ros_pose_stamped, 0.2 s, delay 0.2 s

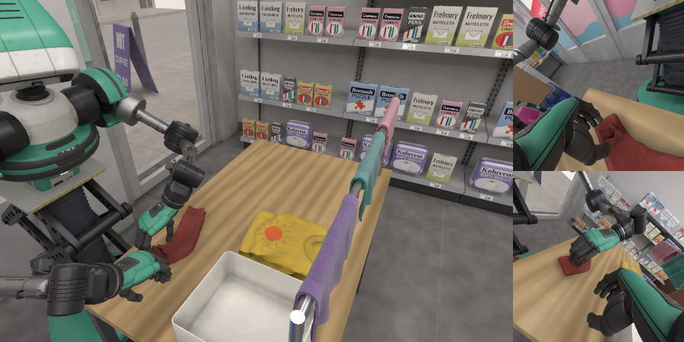R 585 -175 97, -1 17 -98, -9 98 18, 35, tips 15 22 124, 21 72 125, 4 72 125, -13 72 121, -27 75 110. L 488 -41 62, -1 0 -100, 54 84 -1, 37, tips 15 -21 124, 21 -73 125, 4 -73 125, -13 -73 122, -28 -76 109. Base. Camera 1003 -428 666, -40 74 -55, 88 47 -2
right_pose: {position: {x: 0.5853, y: -0.1748, z: 0.0974}, orientation: {x: 0.044, y: -0.995, z: -0.088, w: 0.002}}
right_gripper: {position: 0.0352}
right_thumb: {thumb_x: 0.0146, thumb_y: 0.0216, thumb_z: 0.1241}
right_index: {index_x: 0.0212, index_y: 0.0716, index_z: 0.1253}
right_middle: {middle_x: 0.0042, middle_y: 0.0719, middle_z: 0.1253}
right_ring: {ring_x: -0.0127, ring_y: 0.0721, ring_z: 0.1215}
right_little: {little_x: -0.0270, little_y: 0.0747, little_z: 0.1095}
left_pose: {position: {x: 0.4877, y: -0.0413, z: 0.0618}, orientation: {x: -0.282, y: -0.960, z: 0.002, w: 0.006}}
left_gripper: {position: 0.0374}
left_thumb: {thumb_x: 0.0149, thumb_y: -0.0206, thumb_z: 0.1243}
left_index: {index_x: 0.0213, index_y: -0.0733, index_z: 0.1254}
left_middle: {middle_x: 0.0035, middle_y: -0.0727, middle_z: 0.1254}
left_ring: {ring_x: -0.0130, ring_y: -0.0733, ring_z: 0.1216}
left_little: {little_x: -0.0275, little_y: -0.0759, little_z: 0.1092}
base: {forward: 0.0000, left: 0.0000, turn_left: 0.000}

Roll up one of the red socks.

right_pose: {position: {x: 0.5853, y: -0.1747, z: 0.0974}, orientation: {x: 0.044, y: -0.995, z: -0.088, w: 0.002}}
right_gripper: {position: 0.0350}
right_thumb: {thumb_x: 0.0147, thumb_y: 0.0214, thumb_z: 0.1241}
right_index: {index_x: 0.0211, index_y: 0.0717, index_z: 0.1252}
right_middle: {middle_x: 0.0043, middle_y: 0.0711, middle_z: 0.1252}
right_ring: {ring_x: -0.0127, ring_y: 0.0716, ring_z: 0.1214}
right_little: {little_x: -0.0271, little_y: 0.0749, little_z: 0.1095}
left_pose: {position: {x: 0.4863, y: -0.0428, z: 0.0629}, orientation: {x: -0.286, y: -0.958, z: -0.002, w: 0.006}}
left_gripper: {position: 0.0378}
left_thumb: {thumb_x: 0.0150, thumb_y: -0.0202, thumb_z: 0.1243}
left_index: {index_x: 0.0213, index_y: -0.0734, index_z: 0.1253}
left_middle: {middle_x: 0.0035, middle_y: -0.0728, middle_z: 0.1254}
left_ring: {ring_x: -0.0130, ring_y: -0.0734, ring_z: 0.1216}
left_little: {little_x: -0.0275, little_y: -0.0761, little_z: 0.1092}
